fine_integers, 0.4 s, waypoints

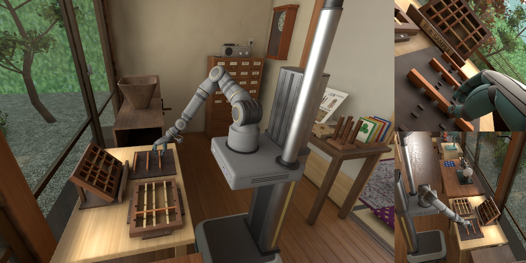R 427 -241 50, 13 0 -99, 99 -2 13, 14, tips 13 26 105, 17 53 106, 4 53 105. Base. Camera 424 675 649, -20 -87 -45, -98 21 2
42710,-24150,5032,21720,21329,1406,1441,1264,2571,10472,1735,5267,10562,389,5277,10508,0,0,0

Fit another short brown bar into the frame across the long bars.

42892,-24253,4751,21710,21290,1438,1404,1277,2517,10478,1733,5273,10561,391,5284,10506,4,1,-2
